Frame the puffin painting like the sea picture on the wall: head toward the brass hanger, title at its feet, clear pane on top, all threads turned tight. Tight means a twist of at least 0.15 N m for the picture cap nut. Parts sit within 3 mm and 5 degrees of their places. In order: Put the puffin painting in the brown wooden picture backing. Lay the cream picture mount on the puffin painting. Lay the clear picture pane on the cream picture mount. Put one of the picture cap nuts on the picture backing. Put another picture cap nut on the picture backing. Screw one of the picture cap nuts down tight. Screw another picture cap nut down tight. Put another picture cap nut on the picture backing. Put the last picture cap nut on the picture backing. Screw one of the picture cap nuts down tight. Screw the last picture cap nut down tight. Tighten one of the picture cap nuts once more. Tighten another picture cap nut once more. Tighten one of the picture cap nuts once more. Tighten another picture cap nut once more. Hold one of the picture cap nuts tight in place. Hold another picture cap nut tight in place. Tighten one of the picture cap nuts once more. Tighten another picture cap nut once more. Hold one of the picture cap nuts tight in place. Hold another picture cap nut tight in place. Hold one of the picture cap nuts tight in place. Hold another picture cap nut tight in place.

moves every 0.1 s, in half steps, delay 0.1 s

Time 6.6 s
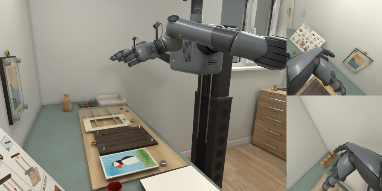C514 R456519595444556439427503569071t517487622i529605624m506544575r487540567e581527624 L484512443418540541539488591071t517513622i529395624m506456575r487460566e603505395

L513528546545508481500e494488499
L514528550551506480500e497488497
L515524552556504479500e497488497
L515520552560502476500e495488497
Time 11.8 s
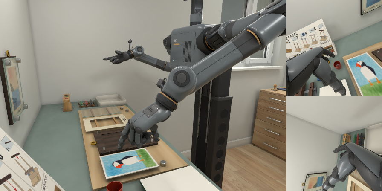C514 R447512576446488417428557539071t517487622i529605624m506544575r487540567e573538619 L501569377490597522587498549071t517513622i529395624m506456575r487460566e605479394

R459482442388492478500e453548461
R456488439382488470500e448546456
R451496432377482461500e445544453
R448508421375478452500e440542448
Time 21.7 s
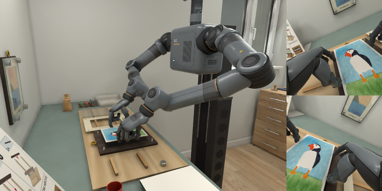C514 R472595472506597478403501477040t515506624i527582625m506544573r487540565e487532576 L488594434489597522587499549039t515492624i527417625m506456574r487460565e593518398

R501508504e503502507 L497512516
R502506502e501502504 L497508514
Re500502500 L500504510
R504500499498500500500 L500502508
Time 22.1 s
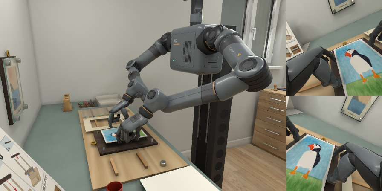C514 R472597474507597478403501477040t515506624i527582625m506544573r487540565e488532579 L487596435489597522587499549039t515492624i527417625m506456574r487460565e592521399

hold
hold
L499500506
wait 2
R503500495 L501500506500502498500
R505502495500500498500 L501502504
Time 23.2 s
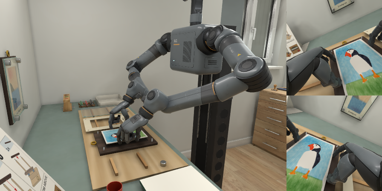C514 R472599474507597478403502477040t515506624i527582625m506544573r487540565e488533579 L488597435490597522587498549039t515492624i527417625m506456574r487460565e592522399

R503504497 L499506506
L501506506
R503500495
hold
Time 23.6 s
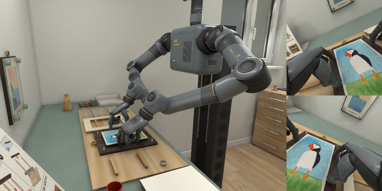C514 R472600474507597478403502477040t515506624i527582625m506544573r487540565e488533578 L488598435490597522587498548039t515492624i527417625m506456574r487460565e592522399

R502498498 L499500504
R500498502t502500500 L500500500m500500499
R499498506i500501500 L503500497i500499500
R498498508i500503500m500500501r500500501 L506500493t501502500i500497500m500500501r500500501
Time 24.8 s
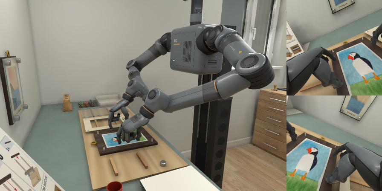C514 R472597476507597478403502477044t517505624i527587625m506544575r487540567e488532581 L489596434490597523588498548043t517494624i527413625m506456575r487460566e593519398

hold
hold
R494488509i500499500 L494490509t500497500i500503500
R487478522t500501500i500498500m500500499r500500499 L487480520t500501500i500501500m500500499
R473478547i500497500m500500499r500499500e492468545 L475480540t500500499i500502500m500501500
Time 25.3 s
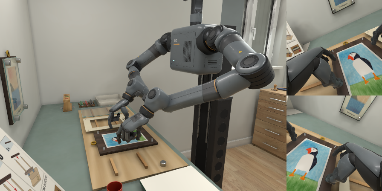C514 R472596476507597478403502477044t517505624i527587625m506544575r487540567e488531582 L488595434490597522588498548043t517494624i527413625m506456575r487460566e592519398

R458486571i500498500r500500499e496460565 L465486556t500501500m500501500
R449492583t500501500e504456575 L457490566m500500499
R445498590t500503500i500499500m500500501r500500501e512454576 L454496570500498500500t500497500i500501500m500499500
R444500596t500501500i500498500m500499500r500500501e516450575 L451498573t500499500i500501500
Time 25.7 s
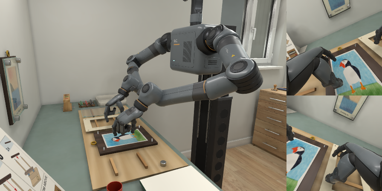C514 R463592490507597478403502477042t517506624i527585625m506544574r487540566e487523594 L481591446490597523588498548042t517494624i527415625m506457575r487460566e584524401

R442500598m500500499r500500499 L451500575m500500499r500500499
R443500594t500499500i500499500m500501500r500501500 L453500574t500499500m500500501r500500501
R446504590t500501500m500501500r500500499 L456502568t501500500i500501500m500501500r500499500e440524540
R451506584500498500500t500501500i500501500m500500501r500500501 L460504563t501500500r500500499e444518539
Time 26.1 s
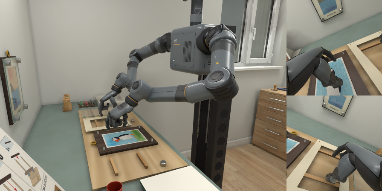C514 R451592511507597478403502477040t517507624i527583625m506544574r487540566e492513610 L470591462490597523587497549040t517493624i527416625m506456574r487460566e570533409

R457508575t500500501i500499500 L463506557t500501500i500501500m500500499e452518541
R468512554t500501500i500501500 L472512543m500499500r500500501e466516536
R478518534 L481518529t499500500r500500501e478512526
R490518518 L490516516m500500499r500500499e488508516
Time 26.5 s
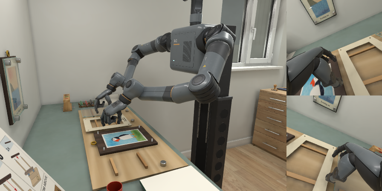C514 R441594527508597477403502476040t517507624i527583625m506544575r487540567e495506617 L462593474490597523587497549040t517493624i527417625m506456574r487460566e559537418

R494512509 L494512507t500498500i500499500m500500501r500500501e494506509
R497506503 L497506503r500500501e497504505
R499504504 L500504502t500499500m500500501r500500501e500502502
hold
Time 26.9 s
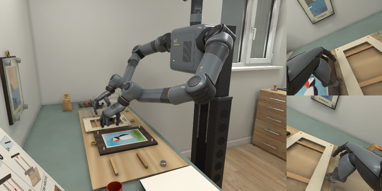C514 R439597530508597478403502476039t517508624i527584625m506544575r487540567e496507617 L461596477490597523587497549039t517492624i527416625m506456575r487460567e557538420

R500500500
hold
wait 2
R502506498 L500508500
R502514498500502498500 L502516500
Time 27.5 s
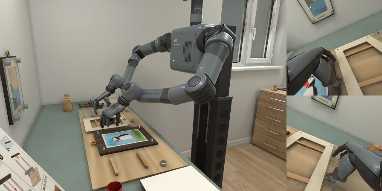C514 R439597530508597478403502476039t517508624i527584625m506544575r487540567e496507617 L461596477490597523587498549039t517492624i527416625m506456575r487460567e557538420

R502518500 L502518500
R502518500 L500518500500500502500
R500514500 L500514500
R500510500 L502510500
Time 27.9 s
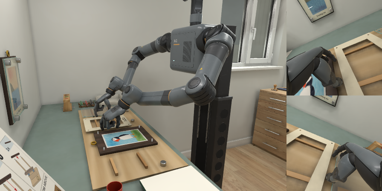C514 R440601530508597478403503477039t517508624i527584625m506544575r487540567e496509616 L461600477489597523587498549039t517492624i527416625m506456575r487460567e558539421

hold
L500502498
R500500500
L500500500
R501500496 L499500504
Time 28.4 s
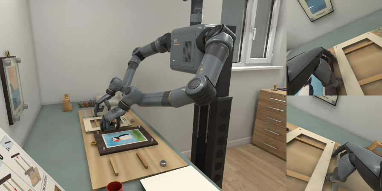C514 R440602530508597478403503477039t517508624i527584625m506544575r487540567e496510616 L461601477489597523587498549039t517492624i527416625m506456575r487460567e558540422

R504500493 L496500507
R504500491 L496500507
R504500493 L498500508
hold
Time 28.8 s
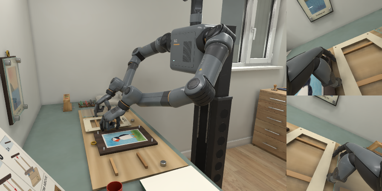C514 R440602529508597478403503477039t516509623i527584625m506544575r487540567e496511615 L460601478489597522587498549039t515491624i527416625m506456575r487460567e558540423

Lt502500500
Rt502500500 L499498506t503500500
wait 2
R503496495t503500500 L499496506t503500500
R503492495 L501492506t504500500
R501486494t503499500 L501486506
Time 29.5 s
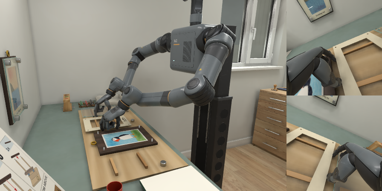C514 R440602529508597478403503477038t516509623i527584625m506544575r487540567e496511615 L460601478489597522587498549039t515491623i527416625m506456575r487460567e557540423

R504480493 L499480506
R506478489 L502478502
R507478485t504499501 L504478499t504500501e501488488
R513478478 L508478490
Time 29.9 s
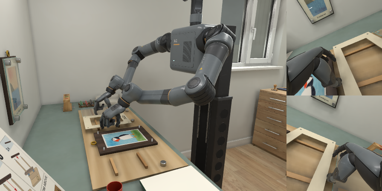C514 R440598529508597478403503477038t516509623i527584625m506544575r487540567e496509616 L461598478489597522587498549039t516491623i527416625m506456575r487460567e558539422

R519478469 L514476483
R526480455e487504485 L523482468502500498500
R533486444t502499500i500498500r500500499e484512478 L530488457t502501500i500501500m500500499
R538492437t501499500m500500499e483520474 L533492450t501501500r500500499
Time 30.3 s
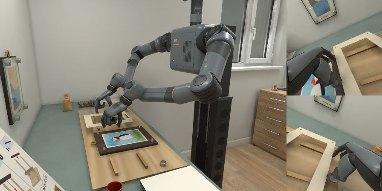C514 R444594522508597478403503477039t516509624i527584625m506544575r487540567e494508615 L465593471490597522587498549038t516491624i527416625m506456575r487460567e561536416

R541494433500500498500 L536494446502500498500m500500498
R544496430m500500498r500500499 L539498443r500500499
R544496428 L540496439e551468462
R544496428498498498500 L542498440
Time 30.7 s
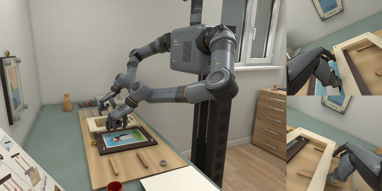C514 R452593509509597479403504478039t515508624i527583625m506544573r487540566e491513609 L473593458491597523587497549039t515492624i527417625m506456573r487460566e572532408

R546498428 L542500440502500498500
R544500430 L539500441
R541498433500500498500e487528448 L539500445502502498500
R540500437e487524448 L536500448
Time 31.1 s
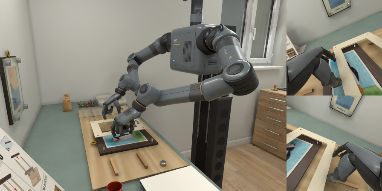C514 R461593495510597479403505477039t515508624i527583625m506544573r487540565e488521599 L482593443491597523587496549039t515492624i527417625m506456573r487460566e583525401

R538500441e490524451 L531500452500500498500
R531502450 L527504461
R525504458 L523504470
R519508469 L514506481502502500500
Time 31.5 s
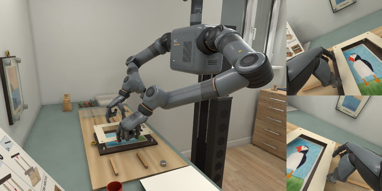C514 R468594484510597480403506478039t515508624i527583625m506544573r487540565e486526589 L488593433492597523587495549039t515492624i527417625m506456573r487460566e592518397

R513508480 L508510490
R509508488 L505508497
R508506490 L502506500
hold
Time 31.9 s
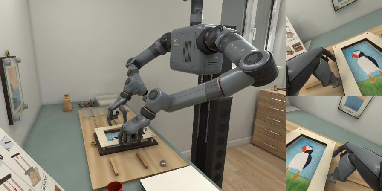C514 R470596481511597479403506477039t515508624i527583625m506544573r487540565e487528585 L490595429492597524587495549039t515492624i527417625m506456573r487460566e595516397

R503500495 L501500506
R503500495
hold
hold
hold
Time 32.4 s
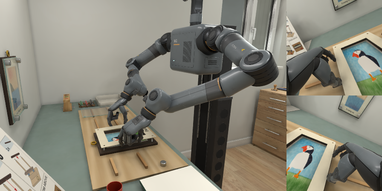C514 R470596480511597479403506477039t515508624i527583625m506544573r487540565e487529584 L491596429493597524587495549039t515492624i527417625m506456573r487460566e595516397

hold
R503502497498500498500 L496500507500502498500
R500504498499500496500 L494502507
R500504498 L494504509
R501506496 L496506507
R503508495 L499508506
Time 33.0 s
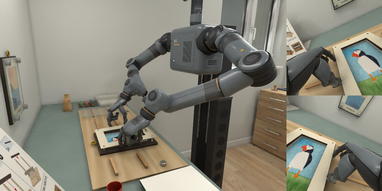C514 R470597480512597479403507478039t515508624i527583625m506544573r487540565e487529584 L490596429494597523587494549039t515492624i527417625m506456573r487460566e594517397

R503508495 L501508506
R503506495 L499508506
R503506497 L498506508
L498504508
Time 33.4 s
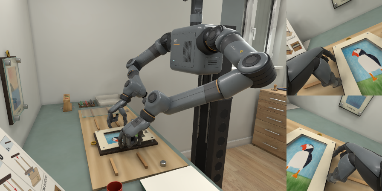C514 R470599480512597479403507478039t515508624i527583625m506544573r487540565e487530584 L490598429494597523587494549039t515492624i527417625m506456573r487460566e594518398

hold
R502500498 L501500504
R502500502t502500500 L502500500r500500499e497492497
R499500506i500501500 L503500497t502501500
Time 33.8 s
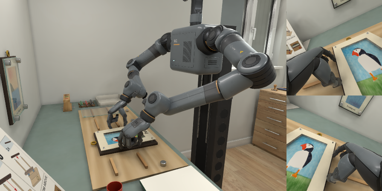C514 R470600480512597479403507478039t515508624i527583625m506544573r487540565e488530584 L490599429494597523587494549039t515492624i527417625m506456573r487460566e594518398

R496500507t501498500i500503500m500500501r500500501 L504500493t501502500i500498500m500500501r500500501
R496496507i501505500m500500502 L504496493t501503500i501496500m500500502
R499492506 L503492495
R499488504i500502500r500500501 L500488498
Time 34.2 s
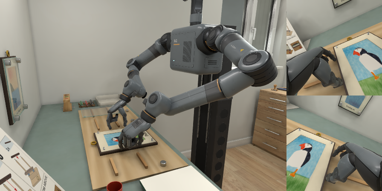C514 R469599482512597479403507477042t516506624i527586625m506544574r487540566e488530586 L491598428494597524587494548042t517494624i527414625m506456574r487460566e594517397

R500486502 L500484500
R500488500 L500488500
R500492500e494492499 L500494500500500498500
hold
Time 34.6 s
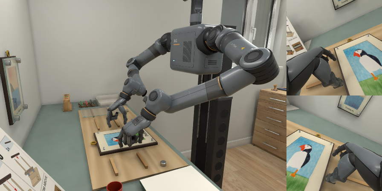C514 R469597482512597479403507477043t516506624i527587625m506544575r487540567e487529587 L491596428494597524587494548043t517495624i527413625m506456575r487460566e595515396

hold
L500500500
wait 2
R496488509t501503500i500497500 L496488509t500497500i500503500
R489478524t501499500i500498500m500500499r500500499 L489478524t499500500i500502500m500500499
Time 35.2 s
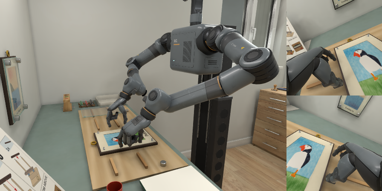C514 R469596482512597479403507477043t516506624i527587625m506544575r487540567e487528586 L491596428494597524587493548043t517495624i527413625m506456575r487460566e594514396

R475482548t501500500i500498500m500500501r500499500 L475478550i500502500m500501500
R464490572t500499500i500498500m500500501r500499500e507462561 L462486572500500502500t500501500i500501500m500501500
R457494585500500502500m500500499r500500499e511454570 L456492587m500500499r500500499
R454496590t500503500i500499500m500500499r500501500e517452571 L453496592t500498500i500501500m500499500r500500501
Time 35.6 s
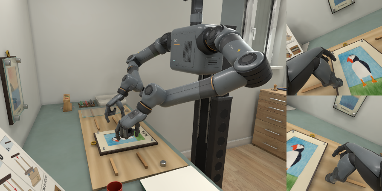C514 R465593490512597479403507477042t517506624i527585625m506544575r487540567e487522596 L487592435494597524587493548042t516494624i527415625m506456575r487460566e589519398

R453498594t500499500i500499500e522452568 L450498596500500502500
R451498596500500502500t500499500i500501500m500500501r500500501e525448565 L450498598t500501500i500501500m500500501r500500501e425546543
R450500600t500499500i500499500 L449498602500498502500i500502500m500500499r500500499e421542550
R449500603m500500499r500500499 L448498605t500501500i500501500m500501500r500500499e422538559
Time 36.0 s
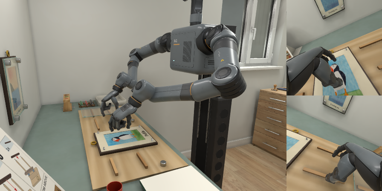C514 R455592510511597479403506478040t517507624i527584625m506544574r487540566e492511611 L477591456493597524587494548040t517493624i527416625m506456575r487460567e574530406

R448500607500500502500 L446498607500500502500t500501500i500501500e420534566
R446500607 L446498607m500500499e423528573
R446502605r500500499 L446500605499500504500r500500499e425520580
R447500601500500502500 L449500603e431512581
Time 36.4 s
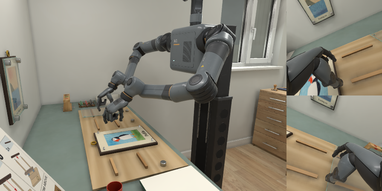C514 R442592536510597478403505477041t517506624i527583625m506544574r487540566e498500621 L463591482492597524587495549041t517494624i527417625m506457574r487460566e556537420

R450502598 L450500598500500502500e437506584
R453502594500500502500t500502500i500501500m500500501r500500502 L453500594500500502500e444502586
R456502589t500499500i500499500r500500501 L454500590e451496585
R459504585t500499500m500500501 L457502585500500502500e455490582
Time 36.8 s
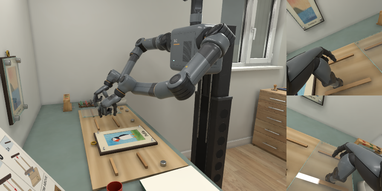C514 R431592558509597478403503477040t517506624i527583625m506544574r487540565e503493625 L452591504491597523587496549041t517495624i527417625m506456573r487460565e541539439

R461504577500498502500i500499500m500500499r500500499 L461502577e464486582
R464506570 L464504570499500504500e471484578
R472512553r500500499 L472510553e475480558
R480514537 L482514535e477478538
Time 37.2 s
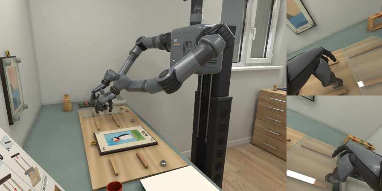C514 R422593576508597477403503476041t517506624i527582625m506544574r487540566e502490625 L443592522490597522587498549041t517495624i527417625m506456573r487460565e533536458

R489514520 L489514520e485482523
R496512509 L494512509e491488512
R499508504 L498508502e493490505
R500504502 L500502502e492490500
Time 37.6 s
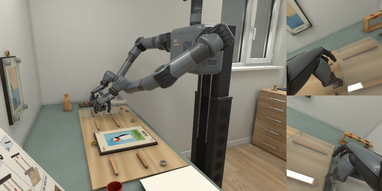C514 R419596581508597477403502476041t517506624i527582625m506544573r487540565e501492624 L440595528490597522587498549041t517495624i527417625m506456573r487460565e529532464

hold
hold
hold
hold
hold
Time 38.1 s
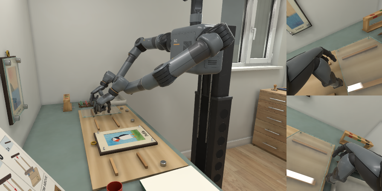C514 R419597582508597478403502476041t517506624i527582625m506544573r487540565e501492624 L440596528489597522587498549041t517495624i527417625m506456573r487460565e528530464

R500506500500502502500 L502508500500500502500
R502514500499502504500 L504518501e498498502
R504518501 L504522501500500502500e495492503
R500516500 L500518500e495494505
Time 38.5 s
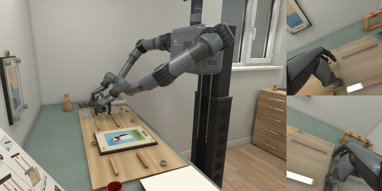C514 R419598582506597477403501477041t517506624i527582625m506544573r487540565e502495625 L441598528489597522587499549041t517495624i527417625m506456573r487460565e528530464

R498512500 L500514500e497496503
R500510500 L498512498e495494503
Le494490501
R500502498 L500502500
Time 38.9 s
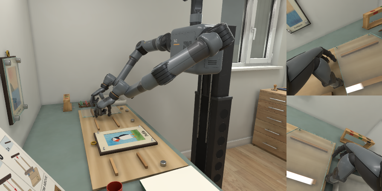C514 R419602582506597477403501477041t517506624i527582625m506544573r487540565e503498625 L440601528488597522587499549041t517495624i527417625m506456573r487460565e527529465

hold
hold
R503498497 L499500504e493490505
R504498493 L498500508e492484508
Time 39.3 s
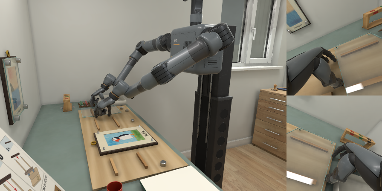C514 R419602581506597477403501477041t517506624i527582625m506544573r487540565e503499625 L440602528488597522587499549041t517495624i527417625m506456573r487460565e527528465

R504500491 L496498509e494486511
R504500491 L496498509t501500500e494490511
R504500491
hold
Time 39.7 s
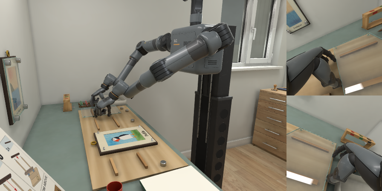C514 R420602581506597478403501477040t515506624i527582625m506544573r487540565e503499625 L440602529488597522587500549041t514495624i527417625m506456573r487460565e525525467

hold
R504498493 L501494506
R504494493 L501492506e494488501
R502486492 L501486506e492484498
R502480490 L501478506
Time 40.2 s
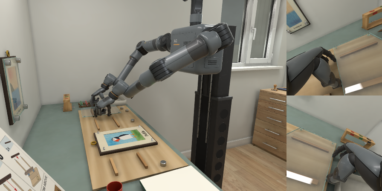C514 R420601581506597478403501477040t515506624i527582625m506544573r487540565e503498625 L440601529488597522587499549041t514495624i527417625m506456573r487460565e524524467

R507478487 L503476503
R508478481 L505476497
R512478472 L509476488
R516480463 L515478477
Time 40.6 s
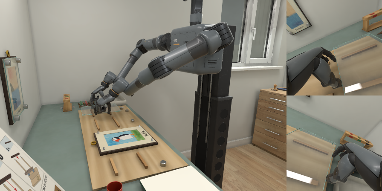C514 R420597580506597478403501478041t515506624i527583625m506544573r487540565e504495626 L440597529488597522587500549041t514495624i527418625m506456573r487460565e523522463

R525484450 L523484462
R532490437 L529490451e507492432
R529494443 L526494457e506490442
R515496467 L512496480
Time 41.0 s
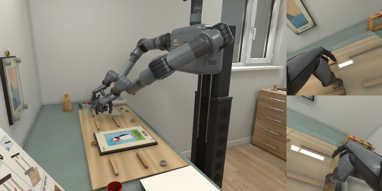C514 R425594571506597478402501478041t517506624i527583625m506544573r487540565e505494627 L445594520488597521587500550041t517495624i527417625m506456573r487460565e524521451

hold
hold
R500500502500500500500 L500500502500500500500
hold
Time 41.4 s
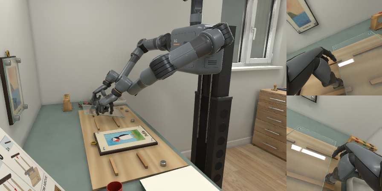C514 R426594568506597478402501478041t517506624i527583625m506544573r487540565e505495627 L446594517488597522587500550042t517495624i527417625m506456573r487460565e525520448

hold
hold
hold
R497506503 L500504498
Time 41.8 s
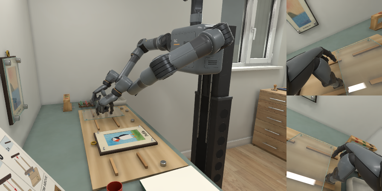C514 R426593567506597478402501478041t517506624i527582625m506544573r487540565e505495627 L446594517488597522587500550041t517495624i527417625m506456573r487460565e525520448

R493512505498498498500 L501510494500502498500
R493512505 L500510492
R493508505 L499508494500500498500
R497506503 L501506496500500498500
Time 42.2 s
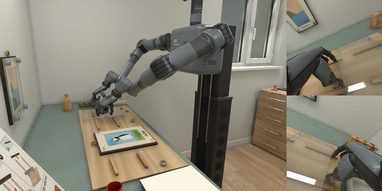C514 R425595568507597478403502477041t517506624i527582625m506544573r487540565e504495626 L446595516489597522587499549041t517495624i527417625m506456573r487460565e525521447

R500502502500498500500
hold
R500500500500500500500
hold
